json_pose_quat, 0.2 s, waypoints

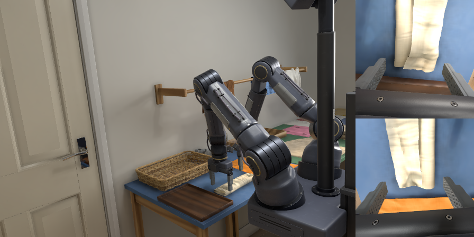R 420 -170 45, 0 0 -100, 100 1 0, 91. L 421 38 42, 0 0 -100, -100 -1 0, 92. Base. Camera -471 996 631, 75 -63 -20, -65 -76 -9
{"right": {"position": [0.420, -0.170, 0.045], "rotation": [0.000, 0.704, 0.710, 0.000], "gripper": 0.091}, "left": {"position": [0.421, 0.038, 0.042], "rotation": [0.002, 0.710, -0.704, 0.001], "gripper": 0.092}, "base": [0.000, 0.000, 0.000]}

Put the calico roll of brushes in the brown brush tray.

{"right": {"position": [0.420, -0.169, 0.032], "rotation": [0.000, 0.708, 0.707, -0.001]}, "left": {"position": [0.421, 0.038, 0.029], "rotation": [0.000, 0.713, -0.701, -0.003]}, "base": [0.000, 0.001, -0.001]}
